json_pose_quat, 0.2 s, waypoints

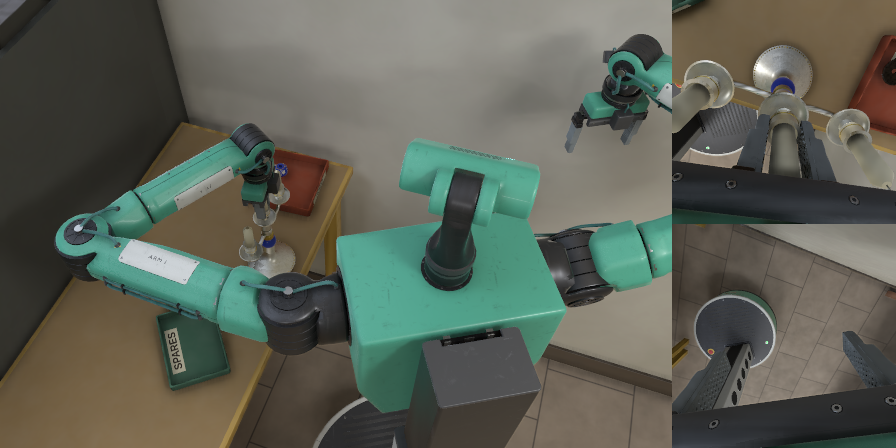R 354 -415 1231, 0 0 -100, 0 -100 0, 110. L 474 275 1022, 1 0 -100, 94 -34 1, 28. Base. Camera -460 257 2207, 58 -9 -81, -17 -98 -1
{"right": {"position": [0.354, -0.415, 1.231], "rotation": [0.001, -1.000, 0.000, 0.001], "gripper": 0.110}, "left": {"position": [0.474, 0.275, 1.022], "rotation": [0.004, 0.819, 0.574, 0.002], "gripper": 0.028}, "base": [0.000, 0.000, 0.000]}

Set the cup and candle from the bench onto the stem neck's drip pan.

{"right": {"position": [0.354, -0.416, 1.231], "rotation": [0.000, -1.000, 0.000, 0.000]}, "left": {"position": [0.473, 0.274, 1.018], "gripper": 0.018}}
